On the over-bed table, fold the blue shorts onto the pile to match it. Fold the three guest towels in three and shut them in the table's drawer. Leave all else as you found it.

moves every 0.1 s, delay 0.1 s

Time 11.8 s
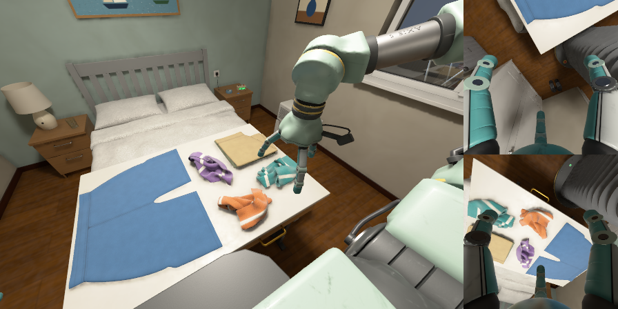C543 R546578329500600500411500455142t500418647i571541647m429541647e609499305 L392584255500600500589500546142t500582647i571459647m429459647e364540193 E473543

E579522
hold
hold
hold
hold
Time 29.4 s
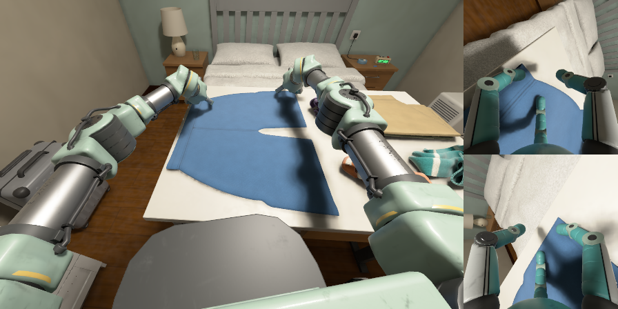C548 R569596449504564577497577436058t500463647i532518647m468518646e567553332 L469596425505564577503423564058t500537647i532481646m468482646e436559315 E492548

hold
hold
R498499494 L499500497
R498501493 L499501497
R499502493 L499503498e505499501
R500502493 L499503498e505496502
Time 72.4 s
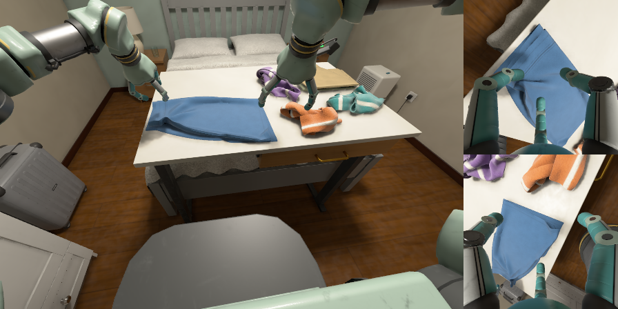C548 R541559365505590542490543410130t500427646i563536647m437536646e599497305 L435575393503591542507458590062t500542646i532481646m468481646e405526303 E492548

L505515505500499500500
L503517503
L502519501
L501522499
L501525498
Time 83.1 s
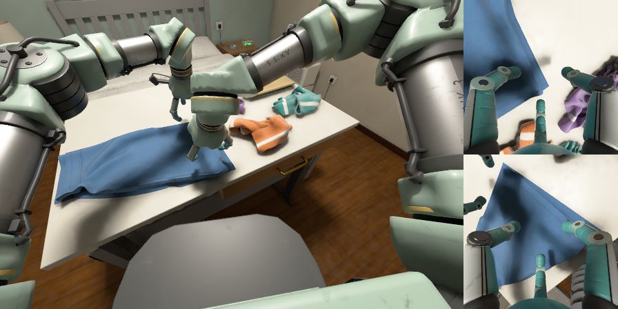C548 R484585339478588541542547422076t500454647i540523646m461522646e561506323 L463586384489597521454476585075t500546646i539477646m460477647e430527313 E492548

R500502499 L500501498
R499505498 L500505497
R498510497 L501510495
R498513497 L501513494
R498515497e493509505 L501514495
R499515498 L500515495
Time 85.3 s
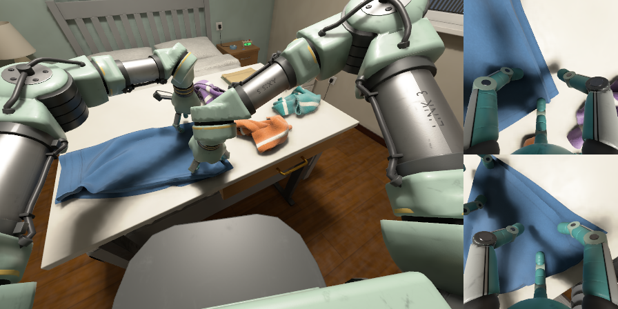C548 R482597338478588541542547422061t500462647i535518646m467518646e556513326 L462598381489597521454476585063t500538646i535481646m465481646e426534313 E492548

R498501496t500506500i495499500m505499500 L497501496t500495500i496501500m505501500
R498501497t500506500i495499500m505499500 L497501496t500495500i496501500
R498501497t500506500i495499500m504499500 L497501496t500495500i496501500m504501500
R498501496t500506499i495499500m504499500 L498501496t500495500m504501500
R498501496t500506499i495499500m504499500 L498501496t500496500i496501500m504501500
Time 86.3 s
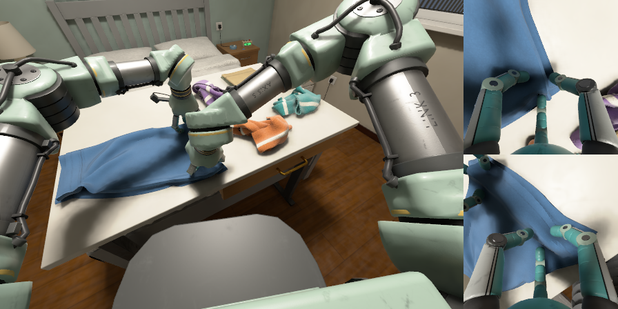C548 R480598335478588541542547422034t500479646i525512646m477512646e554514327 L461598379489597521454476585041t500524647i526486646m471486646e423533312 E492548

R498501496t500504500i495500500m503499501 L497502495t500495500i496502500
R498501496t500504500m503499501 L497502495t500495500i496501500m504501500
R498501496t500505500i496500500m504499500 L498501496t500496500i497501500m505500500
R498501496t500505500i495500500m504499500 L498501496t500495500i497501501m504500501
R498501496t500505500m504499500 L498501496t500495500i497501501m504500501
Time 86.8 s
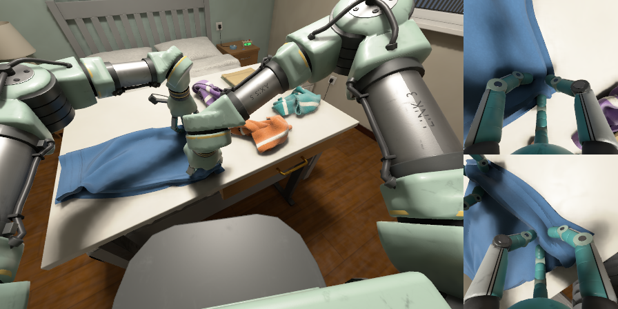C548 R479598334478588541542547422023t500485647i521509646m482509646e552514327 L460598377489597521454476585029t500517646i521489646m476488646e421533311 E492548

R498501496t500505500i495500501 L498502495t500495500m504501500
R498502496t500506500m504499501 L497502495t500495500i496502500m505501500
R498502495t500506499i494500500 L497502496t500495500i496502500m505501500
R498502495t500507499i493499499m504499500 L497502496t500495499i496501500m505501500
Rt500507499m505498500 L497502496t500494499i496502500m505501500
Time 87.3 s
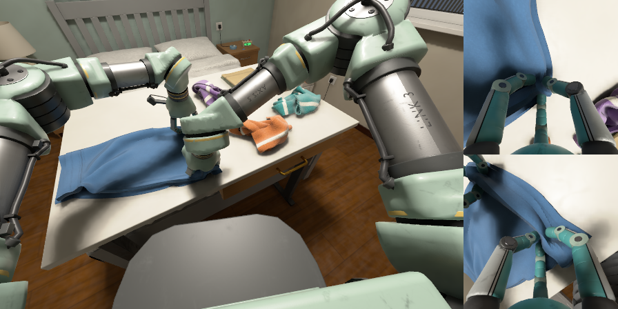C548 R478598333478588542542547423013t500491647i518507647m487507647e551514327 L459599376489597522454476585018t500511647i516491646m480490647e419533311 E492548

R499502497i493500499m505498500 Lt500494499i496502500m505501500
Rt500501499i497502499 Lt500494499i496502500m505501500
Rm505498500 Lt500494499i496502500m501499500
Rm505498500 Lt500493499i496503500
Ri496503500m505498500 Lt500498499i495503500
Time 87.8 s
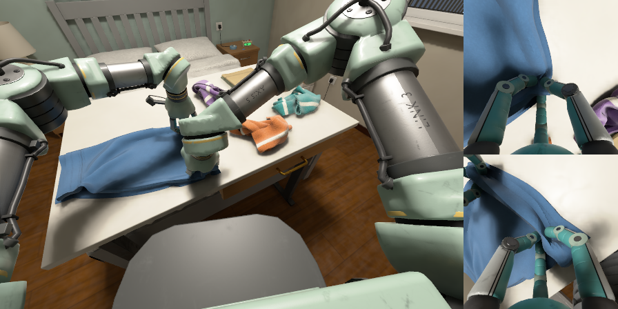C548 R478599332478588542542547423009t500492648i519505647m491504647e550514327 L459598375489597522454476585012t500507648i513492647m481491647e418533311 E492548

Ri497503500m506498499 Lt500491495i492505495m510504496
Rm506497499 Lt500481488i479513486m524512487
Rt500502499i496503499m505498499 Lt500471480i469519474m534518476
Rt500512493i482496492m515492490 Lt500470478i468521471m534519474
Rt500522486i470489482m526486477
R501500499t500529479i463484473m534481466 L500501499
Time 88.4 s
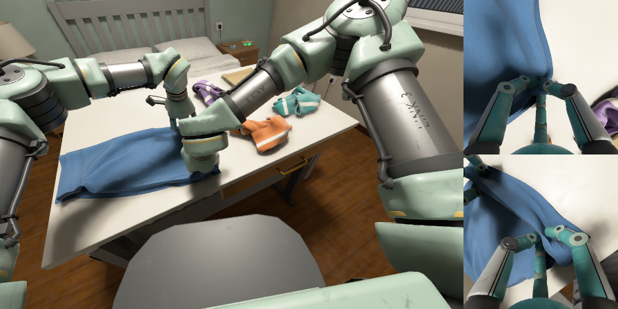C548 R478599332478588541542547423005t500492647i518505646m495502648e550514327 L459599375489597521454476585007t500504647i510492646m485492645e418533311 E492548

R500497498t500528480m533481467 L499498498t500471479
R499493497 L498495498
R496488496i466486475 L496489497
R495484496 L495484496
R494481495e496487494 L494480495
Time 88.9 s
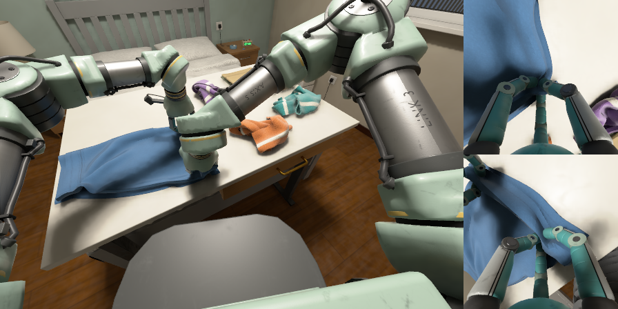C548 R477597331478588541542547422002t500494646i516504645m496503647e550513326 L458597375489597521454476585006t500504647i510492646m485492645e418532310 E492548

R494481495 L494480495
R493480495 L493480496
R494481496 L494481496
R494481496 L494480496i468521472
R495482496 L494482496
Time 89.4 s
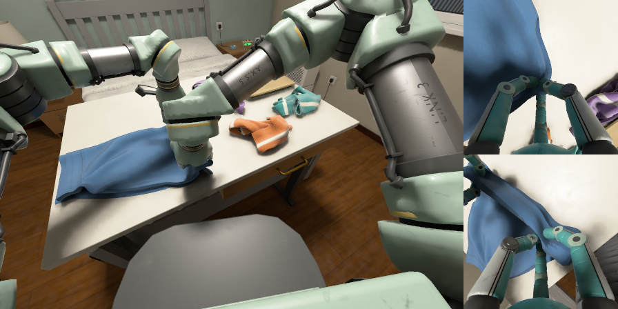C548 R474589330478588541542547422002t500494646i516504645m496503647e549507323 L455589373489597521454476585006t500504647i510492646m485492645e415527308 E492548

R495484496 L495483496
R497487497 L496488497
L499492498
L500496499
hold
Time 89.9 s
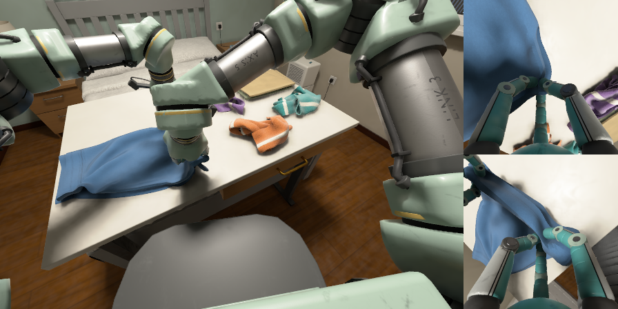C548 R473584329478588541542547422002t500494646i516504645m496503647e548504321 L453584372489597521454476585006t500504647i510492646m485492645e414523306 E492548

hold
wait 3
R495492496 L494492495
R489485493 L487486491
R484480490 L481480489
R483480489 L480480488
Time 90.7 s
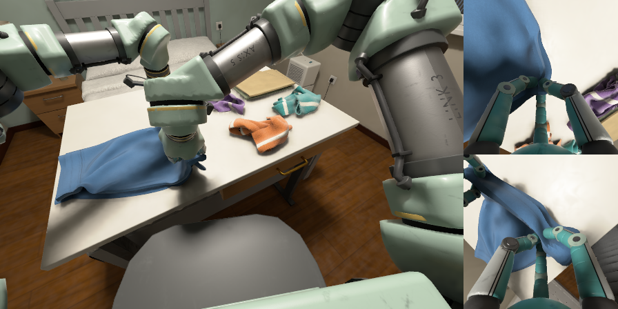C548 R470581328478588541542547422002t500494646i516504645m496503647e547503320 L450581370489597521454476585006t500504647i510492646m485492645e412522304 E492548

R483479489 L480480488
R485480490 L482482489
R490486493 L488486492
L495492496500500501500
L500497498
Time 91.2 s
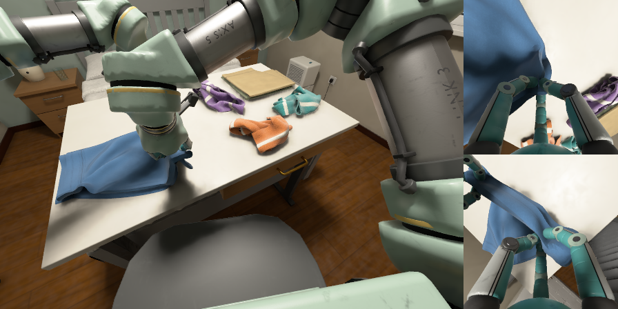C548 R464574324478588541542547422002t500494646i516504645m496503647e541498317 L443574367489597521454476585006t500504647i510492646m485492645e405517299 E492548

hold
hold
hold
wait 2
B498506500
B493518500
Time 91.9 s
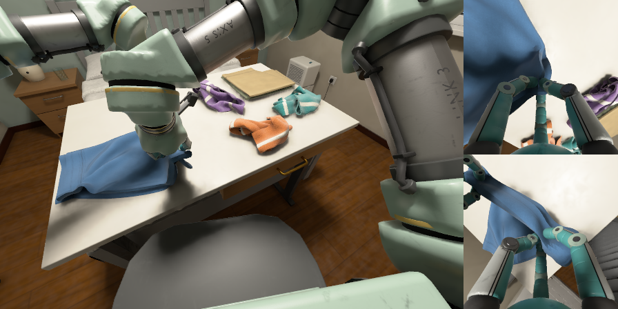C548 R464574324478588541542547422002t500494646i516504645m496503647e541498317 L443574366488597521454476585006t500504647i510492646m485492645e405517299 E492548

R499498498501501500500 B488534499
B484545499
B483548500
R498499498500500500500 B484541500
B489528500
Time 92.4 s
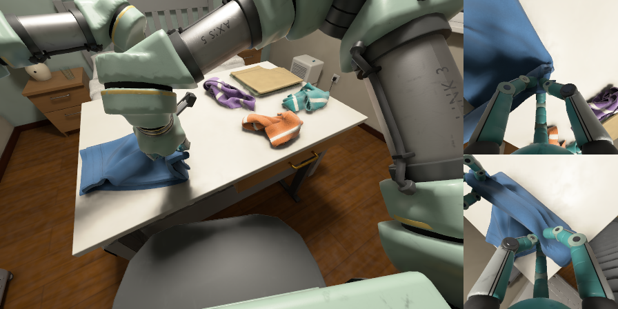C548 R463574324478588542542547422002t500494646i516504645m496503647e540498316 L442574366488597521454475585006t500504647i510492646m485492645e405517299 E492548

hold
hold
hold
hold
hold
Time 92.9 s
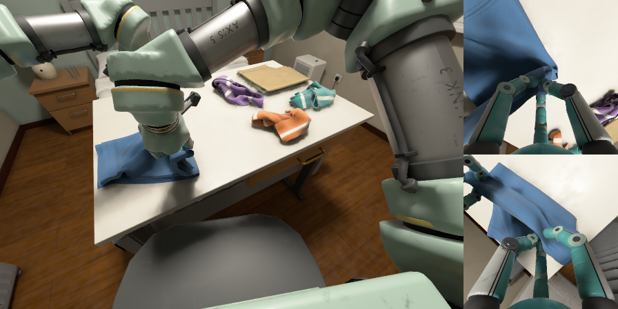C548 R465574325477588541541547422002t500494646i516504645m497503647e541498317 L443574367488597521454476586006t500504647i510492646m485492645e405517299 E492548

hold
hold
hold
hold
hold
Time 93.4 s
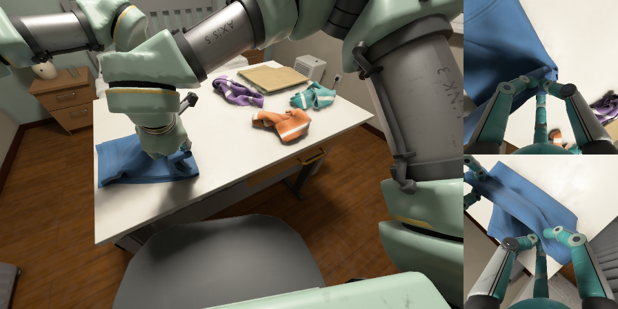C548 R464574324478588542542547422002t500494646i516504645m497503647e541498317 L443574367488597521454476585006t500504647i510492646m485492645e406517299 E492548

hold
R500498498
R500499498 L499499498
R498501498 L496500497
R494503496 L491503494
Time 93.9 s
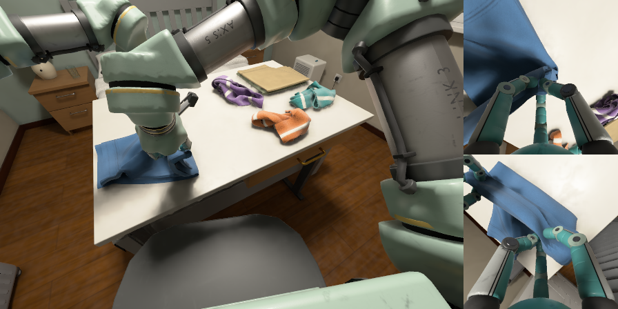C548 R464574324478588542542547422002t500494646i516504645m497503647e541498317 L443574366488597521454476585006t500504647i510492646m485492645e405517299 E492548

R489506494 L484506491
R486509492 L479509489
R484511491500499500500 L478511489
R485513492 L479513489
R485514492 L481515490
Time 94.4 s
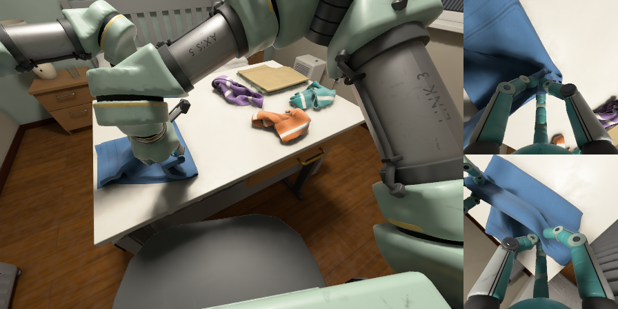C548 R459577322478588541542547422002t500494646i516504645m497503647e535500317 L436577363488597521454476585006t500504647i510492646m485492645e399519295 E492548

R487516492 L482516490
R487518492 L484518491
R487520492 L484519491
R488522493 L485521492
R489521493 L487522493
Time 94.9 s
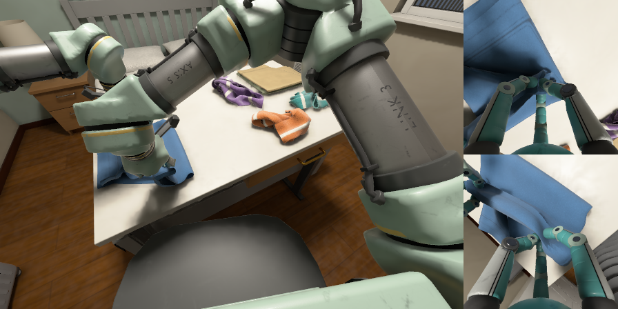C548 R452585319477588541542547422002t500494646i516504645m497503647e526506317 L428585359488597521454476585006t500504647i510492646m485492645e391524291 E492548

R492519495 L490519494
R494514496 L493514495
L497507497
R500502498
L501499499
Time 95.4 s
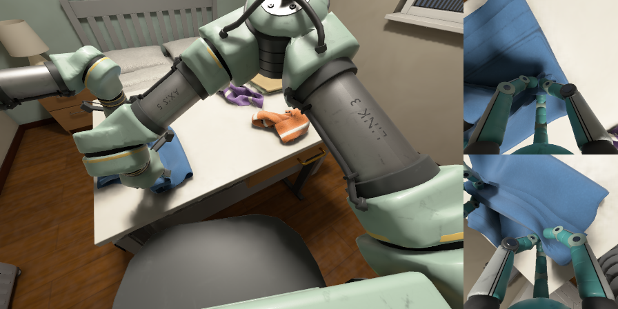C548 R448593317477588541542547422002t500494646i516504645m497503647e521511317 L423593357488597521454476585006t500504647i510492646m485492645e387528289 E492548

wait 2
R501499499
hold
Rt500519486i472489481m525484476 Lt500479485i475517479m527515481
R501498499t500496497i491500495m502498493 L501498499t500504496i495505494m507504495
R501497499t500476501i512512501m477512500 L500497499t500524500i517493500m487492501
R500496498t500470501i517515501m472516500 L500496499t500529500i523488501m482488501
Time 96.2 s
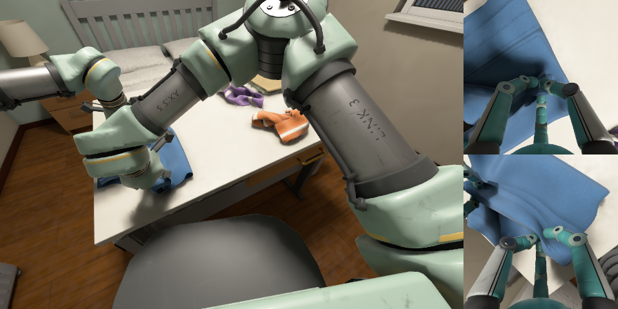C548 R448593317477588541542547422005t500491645i516504645m495503645e520511317 L423593357488597521454476585009t500508646i510493645m484493645e387529289 E492548

R500496498t500469501i520516501m469519501 L499495499t500531501i526486502m480486502
R500496498t500485500i511508501m484510501 L500495498500499499500t500516500i514492501m488492501
R500496499t500496500i504503500m495503500 L499495498t500506500i504498500m496498500
R500496499i499499501 Lt500499500
R499496498t500502500i499499500 L499496499m501501500
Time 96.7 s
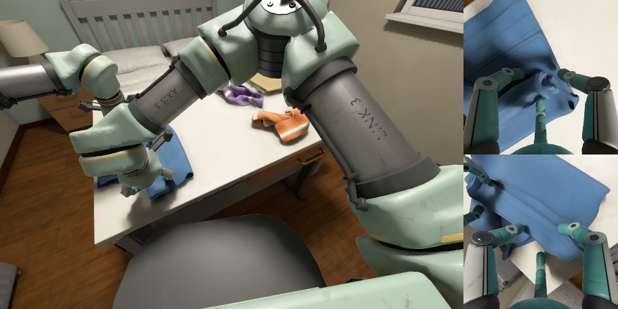C548 R448592317477588541542547423063t500460646i534520646m466520646e520510316 L422592357489597521453476585063t500539646i534480646m466480647e387528288 E492548

R500496498 L500496499
R500496498 L500495498
R500496499 L500495498
R500496499 L500496498
R500496499 L500497499
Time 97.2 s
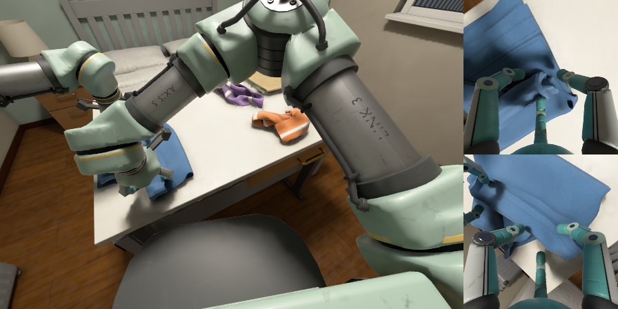C548 R447591316477588541542547422061t500462646i533519646m467519646e520510316 L422591357489597521453476585060t500538646i533481646m467481647e386527288 E492548

L500498499
hold
R501499499 L501498499
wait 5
L502498499
hold
hold
R502498499
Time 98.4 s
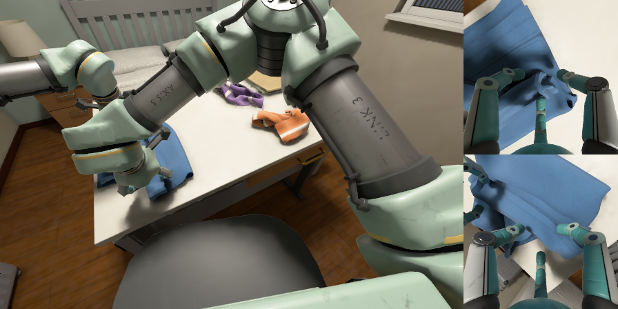C548 R447591316477588541542547422061t500462646i533519646m467519646e520510316 L422590357489597521453476585060t500538646i533481646m467481647e386527288 E492548

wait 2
R501494499 L501494499
R501487499 L501488499
R501478499 L502478499
R502470499 L502470499500501501500
R502473500 L503472499500504502500
